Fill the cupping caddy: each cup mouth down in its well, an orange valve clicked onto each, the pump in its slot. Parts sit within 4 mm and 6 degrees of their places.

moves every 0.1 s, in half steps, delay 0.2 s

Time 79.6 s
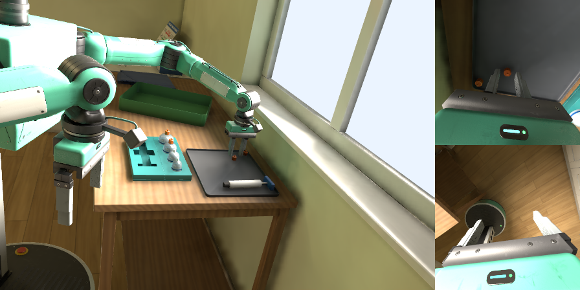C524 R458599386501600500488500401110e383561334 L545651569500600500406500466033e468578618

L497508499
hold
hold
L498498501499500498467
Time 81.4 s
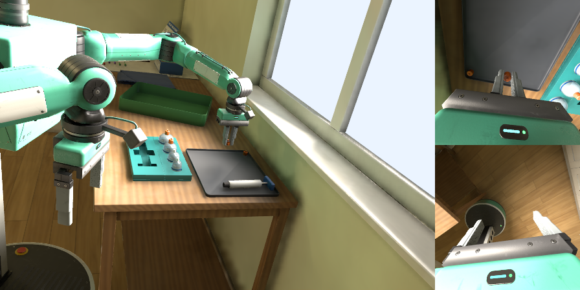C524 R458599386501600500488500401110e383561334 L533637563501600500406501466016e464573623

L395494444
L397498445
L403498449
L414500454
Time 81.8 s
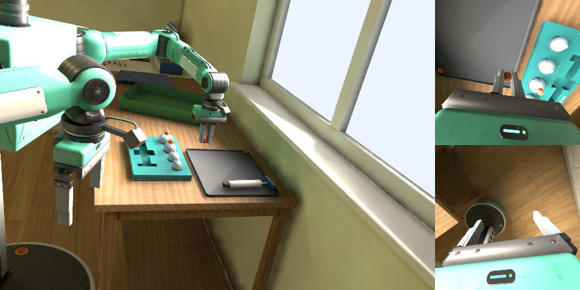C524 R458600386501600500488500401110e383561334 L513635552501600500406501466016e459571627

L427500461e508496492
L441500468
L456502477
L476510490
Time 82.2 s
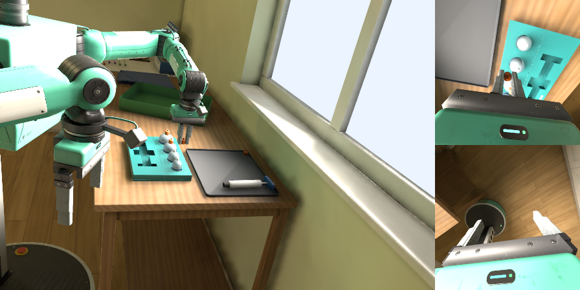C524 R458599386501600500488500401110e383561334 L495635542500600500406500466016e460570627

L490514498
L498510501
hold
L498500501
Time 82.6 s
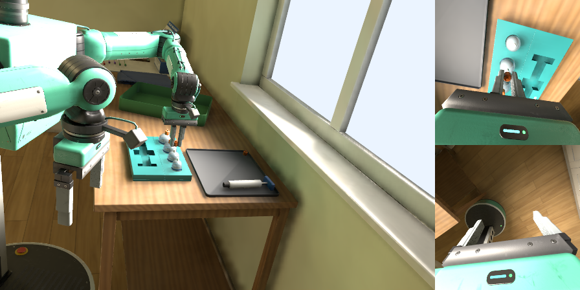C524 R458600386501600500488500401110e383561334 L489637539500600500406500466016e460571626

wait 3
L499500503
L497504503
L497506503
L496508502
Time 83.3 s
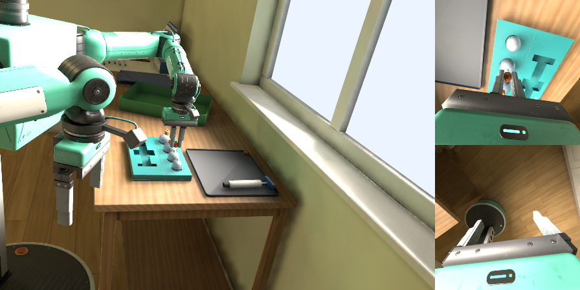C524 R458599386501600500488500401110e383561334 L489638539500600500406500466016e461572626

L498510501
L498510501
L498508501
L498508501
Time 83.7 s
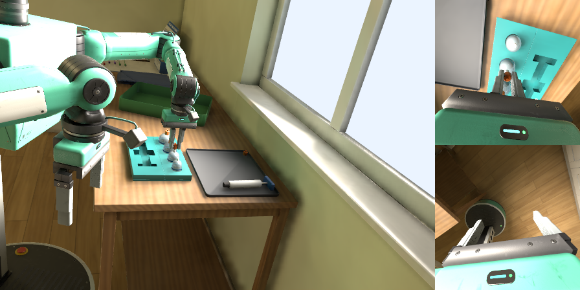C524 R458599386501600500488500401110e383561334 L489640539500600500406500466016e460573627

L498508501
hold
L499502503
hold
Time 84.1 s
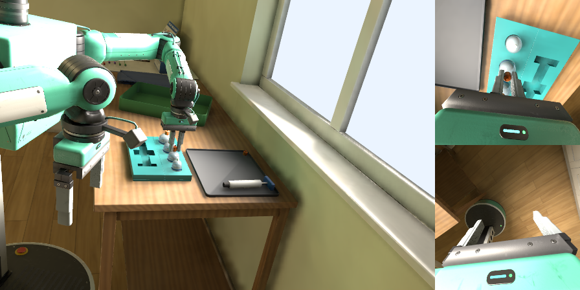C524 R458599386501600500488500401110e383561334 L489642539500600500406500466016e461574626

hold
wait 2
L498502501
L496508502
L496510502
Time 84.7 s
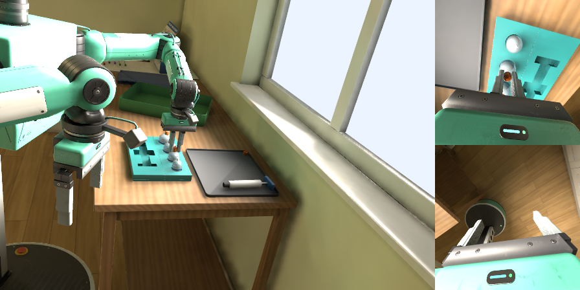C524 R458599386501600500488500401110e383561334 L489642539500600500406500466016e461574626

L496514502
L497516503
L497518503
L497520503
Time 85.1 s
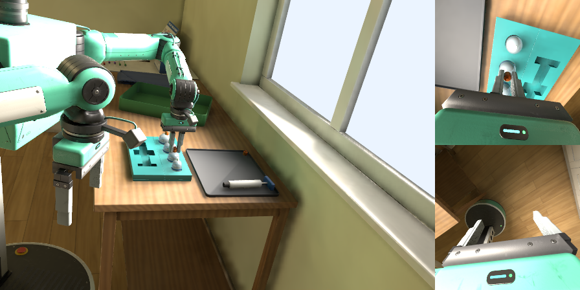C524 R458599386501600500488500401110e383561334 L489642539500600500406500466016e461574626

hold
L497520503
hold
hold
